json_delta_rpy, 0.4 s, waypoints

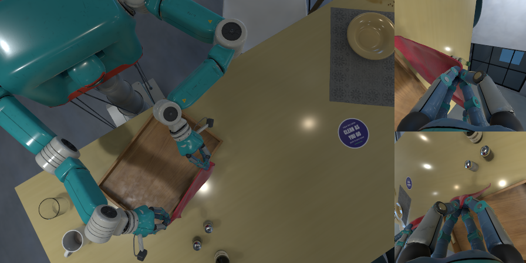R 670 -13 277, 40 48 -78, -70 -38 -60, 0, tips 0 -6 124, 9 0 124, 0 6 127, -4 0 123. L 591 179 279, 84 9 -53, 29 75 59, 0, tips 0 4 123, 8 0 128, 0 -10 126, -5 0 127. Camera 603 154 1106, -14 7 -99, 52 85 -1

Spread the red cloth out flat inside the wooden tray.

{"right": {"position": {"x": -44.1, "y": -19.3, "z": -29.7}, "rotation": {"roll": -1.1, "pitch": 0.6, "yaw": 0.0}, "thumb": {"thumb_x": 0.0, "thumb_y": 29.2, "thumb_z": -24.3}, "index": {"index_x": -39.8, "index_y": 0.0, "index_z": -37.0}, "middle": {"middle_x": 0.0, "middle_y": -43.1, "middle_z": -43.7}, "ring": {"ring_x": 36.7, "ring_y": 0.0, "ring_z": -35.7}}, "left": {"position": {"x": -45.2, "y": -17.8, "z": -32.4}, "rotation": {"roll": 0.0, "pitch": 1.8, "yaw": 0.5}, "thumb": {"thumb_x": 0.0, "thumb_y": -27.7, "thumb_z": -23.2}, "index": {"index_x": -46.4, "index_y": 0.0, "index_z": -43.4}, "middle": {"middle_x": 0.0, "middle_y": 40.7, "middle_z": -39.7}, "ring": {"ring_x": 48.0, "ring_y": 0.0, "ring_z": -44.6}}}
